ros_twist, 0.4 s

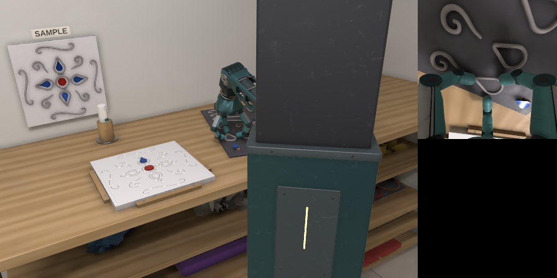R 361 248 10, 0 0 -100, -90 -43 0, 47, tips 0 -32 137, 27 16 137, -28 16 137. Base. Camera -808 30 538, 89 22 -41, 22 -97 -4

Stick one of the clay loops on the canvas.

twist: {linear: {x: 0.000, y: 0.000, z: -0.010}, angular: {x: 0.00, y: 0.00, z: 0.00}}
gripper: {position: 0.047}
thumb: {thumb_x: 0.000, thumb_y: 0.000, thumb_z: 0.000}
index: {index_x: 0.000, index_y: 0.000, index_z: 0.000}
middle: {middle_x: 0.000, middle_y: 0.000, middle_z: 0.000}
cmd_vel: {linear: {x: 0.000, y: 0.000}, angular: {z: 0.000}}
